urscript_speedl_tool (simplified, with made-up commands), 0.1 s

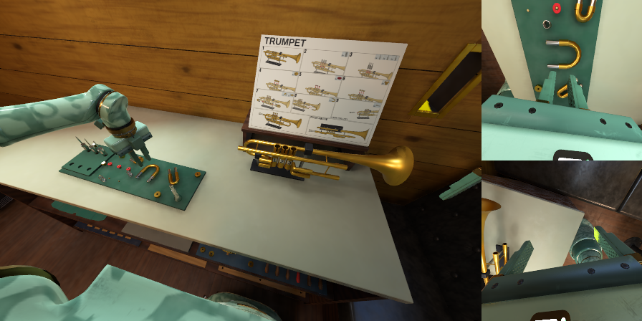R 423 286 111, 0 100 -1, 26 -1 -97, 110. L -335 427 386, 0 100 -1, 53 1 85, 22. Base. Head 15 48. Camera 526, 0 74 67, 100 0 0

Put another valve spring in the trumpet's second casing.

right: speedl(in_tool([0.000, 0.000, 0.000, 0.00, 0.00, 0.00]), a=5)
right: rq_move(0)
left: speedl(in_tool([0.206, -0.131, 0.066, 0.01, 0.01, -0.04]), a=5)
left: rq_move(204)
set_base([0.000, 0.000, 0.00])
set_head([0.00, 0.00])
